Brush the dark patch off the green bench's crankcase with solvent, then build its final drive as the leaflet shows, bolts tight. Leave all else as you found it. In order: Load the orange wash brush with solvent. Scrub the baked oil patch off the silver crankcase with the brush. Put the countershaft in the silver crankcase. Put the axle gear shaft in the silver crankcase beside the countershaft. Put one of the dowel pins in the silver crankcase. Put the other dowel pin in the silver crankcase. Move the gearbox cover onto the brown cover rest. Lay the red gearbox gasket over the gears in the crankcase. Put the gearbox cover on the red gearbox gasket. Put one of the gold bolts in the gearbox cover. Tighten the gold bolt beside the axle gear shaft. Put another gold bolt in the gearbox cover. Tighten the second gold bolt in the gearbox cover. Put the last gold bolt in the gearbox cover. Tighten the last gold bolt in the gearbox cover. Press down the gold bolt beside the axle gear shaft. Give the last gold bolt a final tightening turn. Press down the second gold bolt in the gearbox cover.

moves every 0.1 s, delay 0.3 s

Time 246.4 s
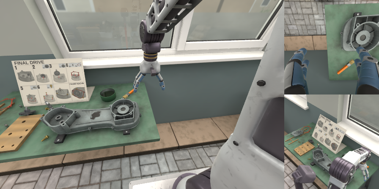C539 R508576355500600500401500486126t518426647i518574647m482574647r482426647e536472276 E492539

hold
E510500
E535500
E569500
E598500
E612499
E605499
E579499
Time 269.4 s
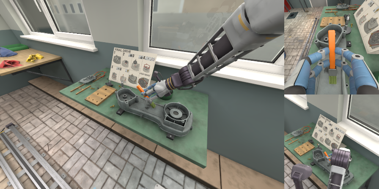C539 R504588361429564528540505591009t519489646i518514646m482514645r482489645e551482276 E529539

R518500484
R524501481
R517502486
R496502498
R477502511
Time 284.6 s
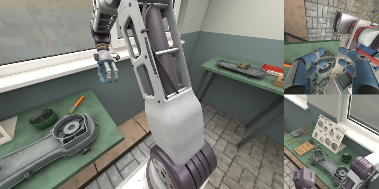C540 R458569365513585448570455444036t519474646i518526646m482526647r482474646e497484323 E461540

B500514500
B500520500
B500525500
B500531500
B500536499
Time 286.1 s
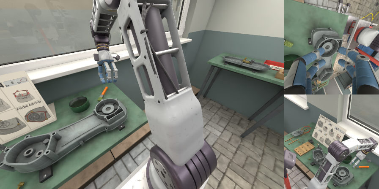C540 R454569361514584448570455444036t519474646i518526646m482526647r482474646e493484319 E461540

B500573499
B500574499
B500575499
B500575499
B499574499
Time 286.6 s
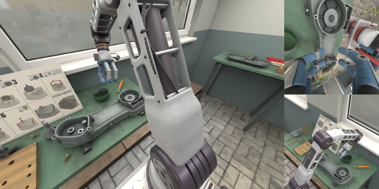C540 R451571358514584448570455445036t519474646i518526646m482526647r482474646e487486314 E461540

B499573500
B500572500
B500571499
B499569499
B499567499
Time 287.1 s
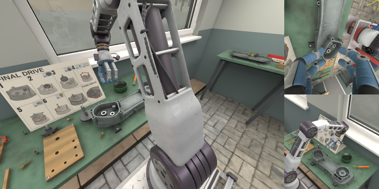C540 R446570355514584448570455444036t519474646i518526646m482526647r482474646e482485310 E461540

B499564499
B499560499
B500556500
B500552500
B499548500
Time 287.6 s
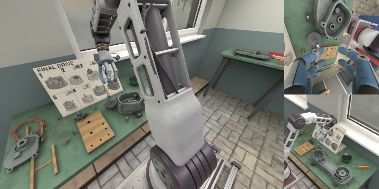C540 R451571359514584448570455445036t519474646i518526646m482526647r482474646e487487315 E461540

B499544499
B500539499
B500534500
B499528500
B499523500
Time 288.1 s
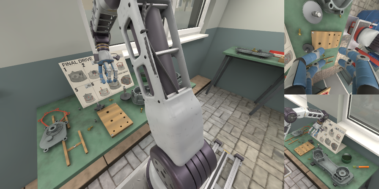C540 R457569364514584448570455445036t519474646i518526646m482526647r482474646e496484322 E461540

B500517500
B500512500
hold
hold
hold
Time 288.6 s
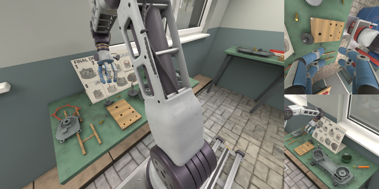C540 R460568362514584448570455445036t519474646i518526646m482526647r482474646e498483320 E461540

hold
hold
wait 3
R486518508501496500500
R471536516501491500500
R464545520501489499500
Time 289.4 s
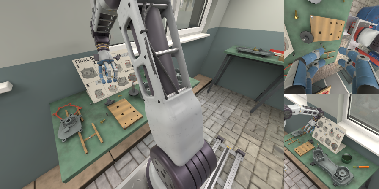C540 R455570362514584448570455445036t519474646i518526646m482526647r482474646e494486320 E461540

R467541519502490500500
R470539516502491500500
R476535512502492500500
R486527505
R496518499500498501500
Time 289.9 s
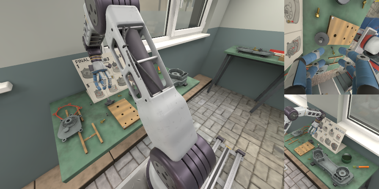C540 R441589370522585452577455455036t519474646i518526646m482526647r482474646e481498330 E461540

R501510497
R501507497
R501502498
hold
hold
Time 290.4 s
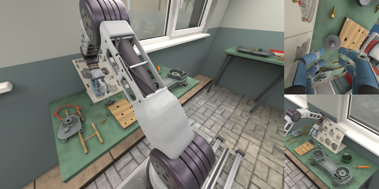C540 R436600372525586455580456460036t519474646i518526646m482526647r482474646e474506334 E461540

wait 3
R503507497t500503500i500497500m500497500r500503500
R506514493500500499500i500495499m500495499r500504499
R506516491t500513496i500481494m500481494r500519494
R505515491t500501500i500499500m500499500r500501500
R505512493t500504499i500494499m500494499r500506499
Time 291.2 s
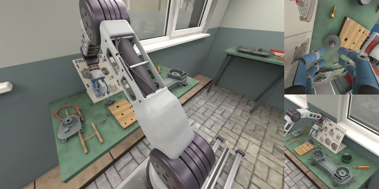C540 R437602371525586455580456460033t519476646i518525646m482525646r482475646e474506334 E461540

R503509496t500495502i500507503m500507503r500493503
R501505498
hold
hold
Rt500501500i500499500m500499500r500501500
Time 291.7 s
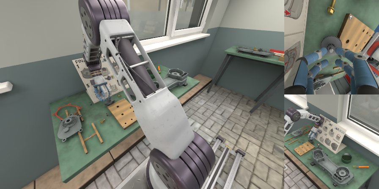C540 R439608367526585455580455460020t519481645i518517645m482517645r482483645e474505334 E461540

Rt500504500i500496500m500495500r500504500
hold
Rt500504500i500496500m500495500r500504500
Rt500504500i500495500m500495500r500504500
Rt500504500m500495500r500504500
Rt500504500i500495500m500495500r500504500
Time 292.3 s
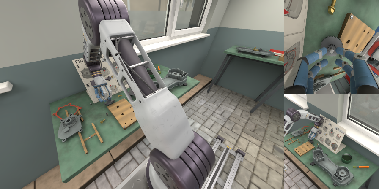C540 R439609367525585455580455460020t519482646i518518646m482517646r482482646e474506334 E461540

Rt500504500i500495500m500495500r500504500
Rt500504500i500495500m500495500r500504500
Rt500502500i500501500m500495500r500504500
Rt500499500i500501499m500495500r500504500
Rm500496500r500504500
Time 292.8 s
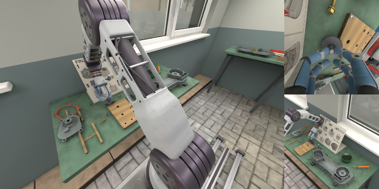C540 R439609367525585455580455460009t519488647i518513647m482510647r482488646e474506334 E461540

Rr500505500
Rm500499500r500503500
Rt500513494i500482492m500482490r500517491
Rt500524487i500466481m500466477r500532478
Rt500531481i500458470m500457465r500541467
Ri500459471m500459466
hold
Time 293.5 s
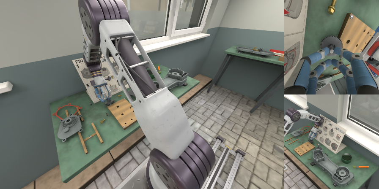C540 R439609367525585455580455460007t519489646i518512645m482505646r482494646e474506334 E461540

Rr500539469
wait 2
R500499500
R500494501
R499487503
R497481505
R496477505
R498481504
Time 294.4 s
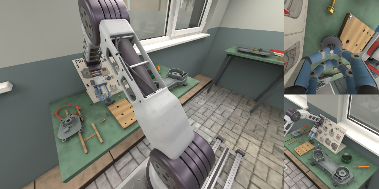C540 R439607367525585455580455460005t519490645i518511645m482503646r482494645e474505334 E461540

R499489502
R499496501
hold
hold
hold
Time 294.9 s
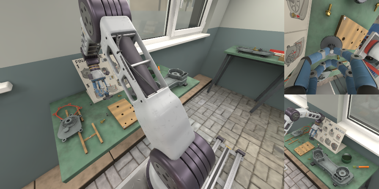C540 R438599369525586455580455460005t519490645i518511645m482503646r482494645e475503332 E461540

R515481503504506500500
R531462506508511500500
R539453507510513500500
R538460507510512500500
R541465507510512501500
R544472508510513501500
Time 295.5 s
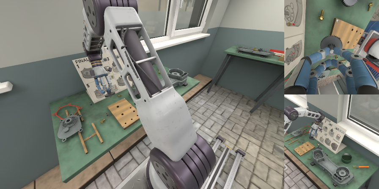C540 R445591370521588458576458451005t519490645i518511645m482503646r482494645e482496329 E461540

R548481508509513501500
R552488509509513501500
R555494510509514502500
R556496509509514502500
R556499509509513502500
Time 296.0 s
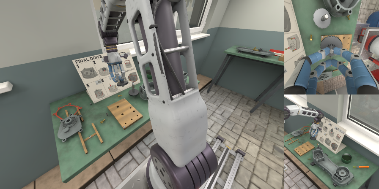C540 R470575375510595472561472426005t519490645i518511645m482503646r482494645e505480314 E461540

R556501510508513502500
R556505510508513503500
R554508509508513503500
R548510508506512502500
R538512507505510502500
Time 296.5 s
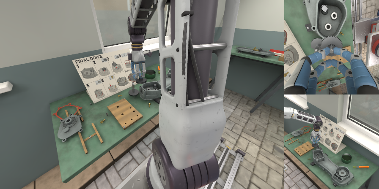C540 R500575381499599486540488409005t519490645i518511645m482503646r482494645e519474305 E461540

R523513504504506501500
R510512501502502500500
R502509501
R500505500
R500502500
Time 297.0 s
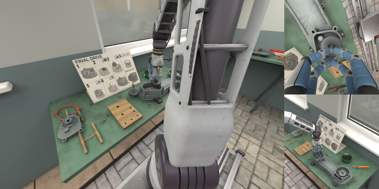C540 R519581384493600496524498403005t519490645i518511645m482503646r482494645e524474304 E461540

hold
hold
hold
hold
hold
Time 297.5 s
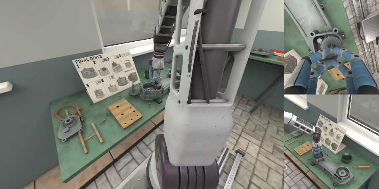C540 R519584384493600496524498403005t519490645i518511645m482503646r482494645e525474306 E461540

hold
R499504501501500500500
R499508501
R499510501501500499500
R499509500
R499506500
R500503500
R500501500
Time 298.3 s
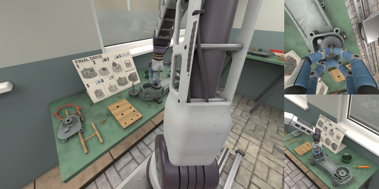C540 R519588385493600498524499403005t519490645i518511645m482503646r482494645e524475307 E461540

hold
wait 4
R500501500
R500502500
R500504500
R500504500
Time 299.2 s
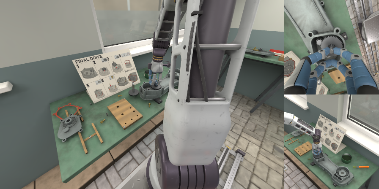C540 R519590385493600498524499403005t519490645i518511645m482503646r482494645e524475308 E461540

R500506500
R500507500
R499507500
R499506500501500500500
R500503500
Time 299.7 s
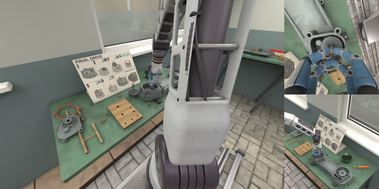C540 R519593385493600498524499403005t519490645i518511645m482503646r482494645e524476310 E461540

hold
hold
hold
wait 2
R500501500t499515492i501477488m500477486r500523487
Rt500500499i500499500m500499500r500501500
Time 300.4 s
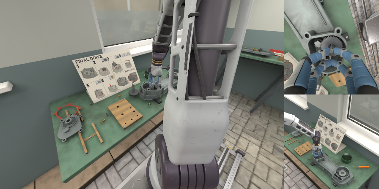C540 R519595385493600498524500403005t519490645i518511645m482503646r482494645e524476310 E461540

Rt500499500i500500501m500501500r500499500
Ri500501500
R500500500t501500500m500500499r500500499
Rt500499500i500500499m500500499r500500499
R500500500t500495500i500504500m500504500r500496500
Rt499489500i500509500m500511500r500489500
Ri500511501m500515501r500488501
Rt500494501i500507501r500490501
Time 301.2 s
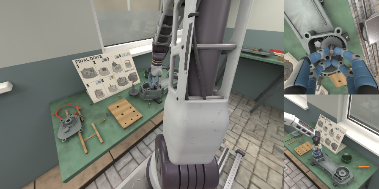C540 R518595385493600499524500403011t519487646i518514646m482506646r482492646e524476310 E461540

Rt500499501i500502501
Ri500499500m500503500
hold
Rr500499500
R500499500i500499500
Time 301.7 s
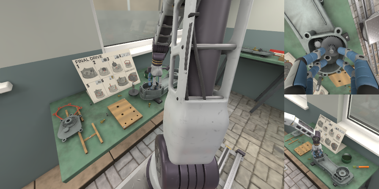C540 R518595385493600499524500403030t519478647i518523647m482521647r482479647e524476310 E461540

hold
R500499500
hold
R500499500
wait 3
R496487500t500497500i500503500m500504500r500496500
R489475501499498501500t500496500i500504500
R472475503499493502500
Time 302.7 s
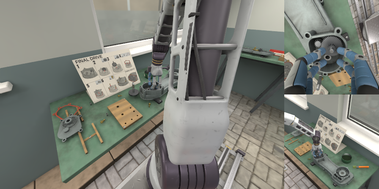C540 R518594385493600499524500403028t519478647i518522647m482522647r482478647e524476310 E461540

R455483505498490504500
R445486505498488505500
R444488505498488505500
R448491505498489504500
R455495504499490504500
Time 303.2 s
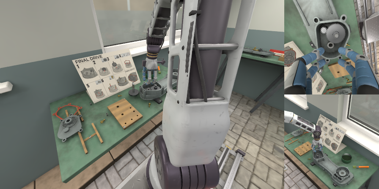C540 R504584386490599496535499406036t519474647i518526647m482526647r482474647e520475308 E461540

R471501502499494503500
R486508501
R495510500500499501500
R498507500
hold
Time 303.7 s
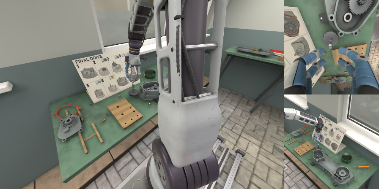C540 R482581388486599491549500413036t519474647i518526647m482526647r482474647e514477312 E461540

hold
hold
hold
hold
hold
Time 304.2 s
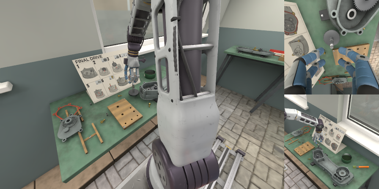C540 R481584388485598491550500414036t519474647i518526647m482526647r482474647e513478314 E461540

R500510499t500504500i500497500m500497500r500503500
R500520499t500506499i500492498m500492498r500508498
R499524500t500501500i500498500m500498500r500501500
R499521499t500503499i500496499m500496499r500504499
R499518499t500499501i500502501m500502501r500499501
R499513500
R499508500
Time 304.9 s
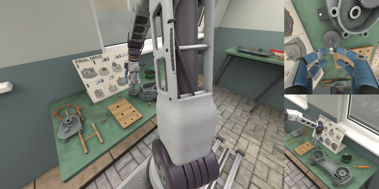C540 R481592388485598491550500413028t519477646i518521646m482521646r482478646e512480317 E461540

Rr500499500
hold
Rt500503500i500498500m500498500r500502500
Rt500506500i500495500m500495500r500505500
Rt500506499
Rt500506500i500495500m500495500r500505500
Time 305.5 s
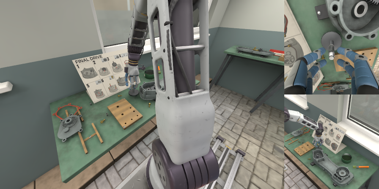C540 R480597387485598491550500414030t519477647i518523647m482522647r482478647e511481319 E461540

Rt500506500i500495500m500495500r500505500
Rt500505500i500495500m500495500r500505500
Rt500506500i500495500m500494500r500505500
Rt500500499i500499500m500494500r500505500
Rm500494500r500505500
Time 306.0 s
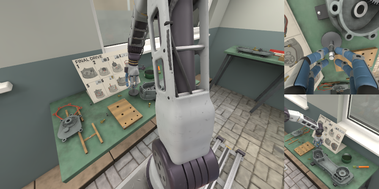C540 R480597387485598491550500414014t519486647i518516647m482516647r482484647e511481319 E461540

Rm500494500r500505500
Rm500494500r500505500
Rr500505500
Rt500512495i500481492m500483491r500516492
Rt500524488i500465480m500468478r500531479
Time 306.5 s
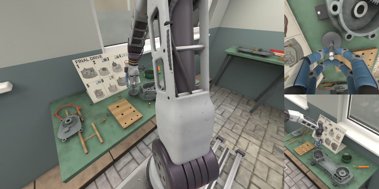C540 R480597387485598491550500414014t519486647i518515647m482508647r482491647e511481319 E461540

Rt500532481i500456469m500459465r500541466
Rm500460467r500540468
Rt500531481m500460467
hold
Rt500528483i500460473m500463471r500537472
Rt500522488i500467480m500469479r500530480
R500498500t500516492i500475487m500477486r500522487
R500493500t499514494i500478490m500480489r500519490
R501487500
R501479501t500518491i500473486m500476485r500524486
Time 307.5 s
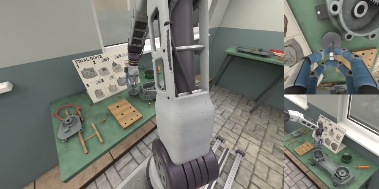C540 R480597387485598491550500414008t519488646i518512646m482504646r482495646e511481319 E461540

R501474501t500522489i500469482m500472481r500529482
R501479501t500525486i500465478m500468477r500532478
R501488500t500527484i500462475m500465474r500536474
Rt500530482i500458471m500462470r500539470
R500496500t500531480i500457468m500460467r500540468
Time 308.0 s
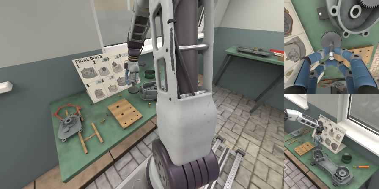C540 R481588388485598491550500413008t519488646i518512647m482504646r482494646e513479315 E461540

Rt500530481m500460468
Ri500457469
R500496500
R501485500
R502472500501498500500
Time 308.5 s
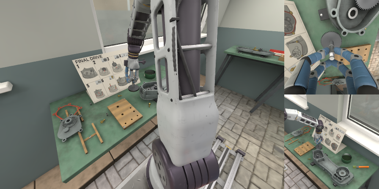C540 R481587388485598491550500414008t519489646i518512646m482504645r482495645e513479315 E461540

R508465499501491499500
R515465498500481498500
R524470496500472498500
R533477495500465498500
R540486494499462499500
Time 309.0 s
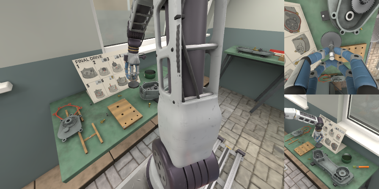C540 R483575387486599491558500419008t519489646i518512646m482504645r482495645e515476310 E461540

R543495494498462499500
R541500494498466499500
R535502494498471499500
R521507496499482500500
R507510499500493500500
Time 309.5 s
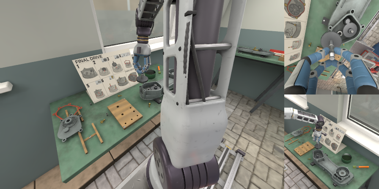C540 R501568385495599484594499465008t519489646i518512646m482504645r482495645e519475307 E461540

R500509501
R500505500
hold
R500499500
hold
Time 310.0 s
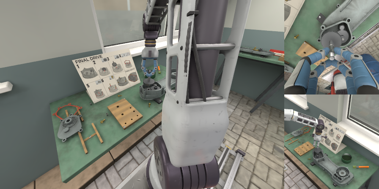C540 R510572383500598481600499492008t519489646i518512646m482504645r482495645e521475308 E461540

hold
hold
hold
hold
R499503499
